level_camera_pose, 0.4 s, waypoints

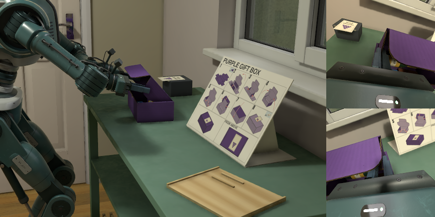R -59 454 1795, 96 25 16, 16 2 -99, 14. L -103 456 1997, 94 26 22, 23 -3 -97, 2. Base. Camera 581, 0 28 96, 100 -2 0
R485614699596525516516502401014 L474614749594526522523497403002 B500500500

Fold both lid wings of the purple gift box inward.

R479612697595526516517500401021 L474614749594526520522498402000
